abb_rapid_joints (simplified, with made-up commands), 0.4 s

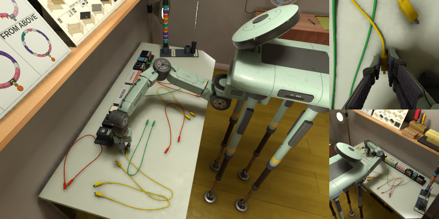R joints 3 110 -99 89 110 -82 151, 648 368 24, 0 0 -100, 93 37 0, 13. Torso joints 583. Base. Camera 262 877 984, 21 -64 -73, -95 -31 -1
MoveAbsJ [3.1,109.9,-99.2,88.6,110.3,-81.7,150.8], v10, fine, tool0;
g_MoveTo 12.7;
Set_torso [582.7];
Set_base [0.0,0.0,0.0];

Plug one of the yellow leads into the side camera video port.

MoveAbsJ [3.1,110.2,-98.7,88.2,110.6,-82.3,150.6], v20, fine, tool0;
g_MoveTo 25.8;
Set_base [-0.1,0.0,0.0];
